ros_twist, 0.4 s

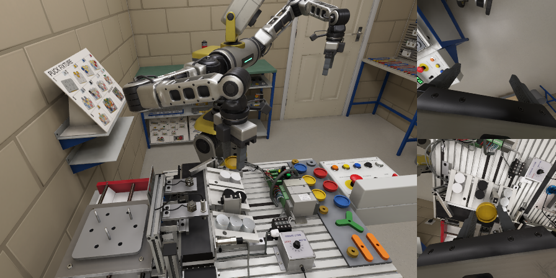R 294 -492 1099, 0 0 -100, 92 -40 0, 45. L 396 244 1162, 0 0 -100, 0 100 0, 110. Base. Camera 520 -954 1485, -47 71 -53, 85 53 -4

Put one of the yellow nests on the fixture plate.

right_twist: {linear: {x: -0.166, y: -0.163, z: 0.039}, angular: {x: 0.00, y: -0.02, z: 0.29}}
right_gripper: {position: 0.036}
left_twist: {linear: {x: 0.000, y: 0.000, z: 0.000}, angular: {x: 0.00, y: 0.00, z: 0.00}}
left_gripper: {position: 0.110}
cmd_vel: {linear: {x: 0.000, y: 0.000}, angular: {z: 0.000}}
